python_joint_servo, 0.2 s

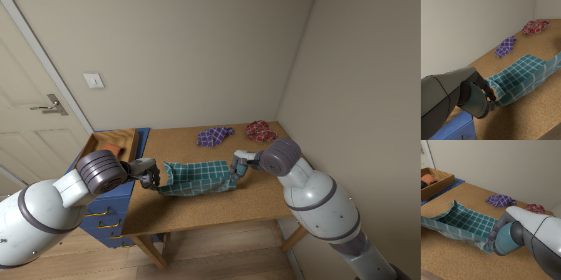R joints 28 34 -17 134 35 -91 46, 536 -141 972, -9 29 -95, 100 3 -9, 0, tips 20 51 153, 30 63 155, 6 60 154. L joints 40 52 -36 136 36 -85 53, 531 176 971, -5 -8 -100, -99 11 4, 0, tips 22 -52 151, 30 -70 154, 6 -64 151. Torso joints 524. Base. Head -6 41. Camera 167 -8 1506, 75 -8 -66, -10 -99 0
right.servo_j([0.495, 0.597, -0.305, 2.335, 0.615, -1.595, 0.797])
right.gripper.move(0.000)
right.move_thumb(0.020, 0.051, 0.153)
right.move_index(0.030, 0.063, 0.155)
right.move_middle(0.006, 0.060, 0.154)
left.servo_j([0.706, 0.914, -0.630, 2.367, 0.629, -1.475, 0.918])
left.gripper.move(0.000)
left.move_thumb(0.022, -0.052, 0.151)
left.move_index(0.030, -0.070, 0.154)
left.move_middle(0.006, -0.064, 0.151)
torso.move(0.524)
base.move(0.000, 0.000, 0.000)
head.move(-0.101, 0.720)

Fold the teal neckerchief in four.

right.servo_j([0.424, 0.608, -0.307, 2.360, 0.576, -1.547, 0.796])
right.move_thumb(0.024, 0.078, 0.142)
right.move_index(0.029, 0.043, 0.147)
right.move_middle(0.007, 0.054, 0.150)
left.servo_j([0.637, 0.936, -0.638, 2.393, 0.567, -1.428, 0.937])
left.move_thumb(0.024, -0.070, 0.143)
left.move_index(0.029, -0.053, 0.147)
left.move_middle(0.006, -0.063, 0.151)
